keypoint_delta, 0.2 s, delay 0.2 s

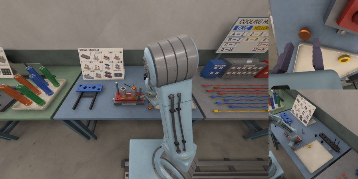R 111 558 388, 0 100 0, -51 0 86, 44. Base. Head 0 47. Camera 617, 0 73 68, 100 0 0

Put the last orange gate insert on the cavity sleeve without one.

R500503500500500500500500500 E499500
